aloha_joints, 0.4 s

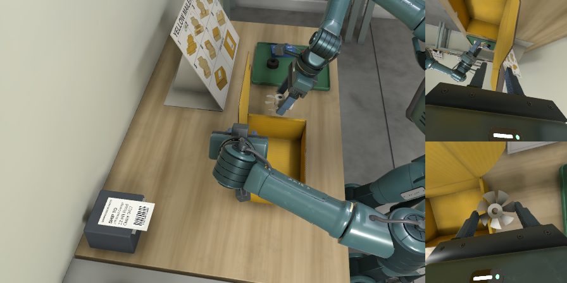R joints 113 28 -107 112 -97 73 82, 473 -73 122, 40 1 -91, 4 -100 1, 78. L joints 98 50 -88 66 -31 80 107, 556 208 247, 2 -87 -49, 100 2 1, 40. Torso joints 291. Base. Camera 504 871 909, 12 -69 -72, -99 -17 0
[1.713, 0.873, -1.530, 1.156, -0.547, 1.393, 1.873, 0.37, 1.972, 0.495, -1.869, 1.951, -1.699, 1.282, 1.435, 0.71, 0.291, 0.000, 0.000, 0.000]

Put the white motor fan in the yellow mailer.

[1.714, 0.872, -1.531, 1.156, -0.547, 1.392, 1.873, 0.37, 1.900, 0.161, -1.841, 1.650, -1.688, 1.293, 1.514, 0.54, 0.291, 0.000, 0.000, 0.000]
